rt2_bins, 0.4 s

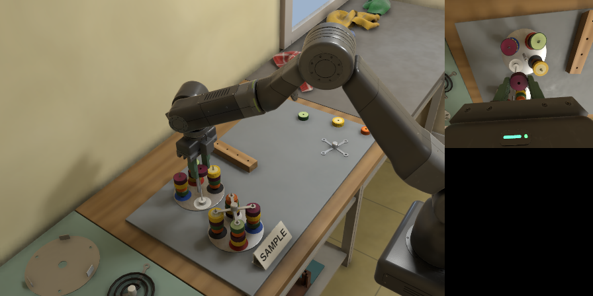R 663 174 136, 0 0 -100, 0 -100 0, 38. Base. Camera -3 862 983, 50 -59 -63, -79 -60 -6

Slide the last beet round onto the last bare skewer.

0 127 135 122 128 128 128 186 128 128 128
